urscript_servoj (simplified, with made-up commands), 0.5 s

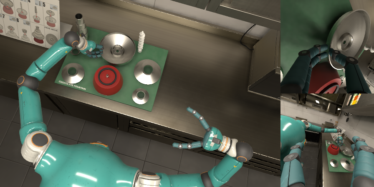R joints 39 64 52 112 -33 88 -130, 318 -300 1210, 9 99 -7, 95 -7 31, 126, tips 0 -75 146, 12 74 147, -12 74 147. L joints 82 58 -32 83 -99 82 -17, 654 200 912, 31 -39 -87, 53 -69 50, 0, tips 0 9 144, 12 -6 145, -12 -5 145. Torso joints 391. Base. Camera 84 -125 2090, 33 3 -94, 30 -95 8
right: servoj([0.6847, 1.1146, 0.9124, 1.9486, -0.5783, 1.5388, -2.2661])
right: rq_move(0)
right: set_thumb([0.000, -0.075, 0.146])
right: set_index([0.012, 0.074, 0.147])
right: set_middle([-0.012, 0.074, 0.147])
left: servoj([1.4385, 1.0036, -0.5523, 1.4467, -1.7364, 1.4352, -0.2900])
left: rq_move(255)
left: set_thumb([0.000, 0.009, 0.144])
left: set_index([0.012, -0.006, 0.145])
left: set_middle([-0.012, -0.005, 0.145])
set_torso([0.391])
set_base([0.000, 0.000, 0.0000])

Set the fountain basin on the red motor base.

left: servoj([1.5123, 1.0390, -0.5195, 1.4516, -1.6606, 1.5180, -0.3133])
left: set_thumb([0.000, -0.022, 0.122])
left: set_index([0.012, 0.019, 0.131])
left: set_middle([-0.012, 0.019, 0.131])
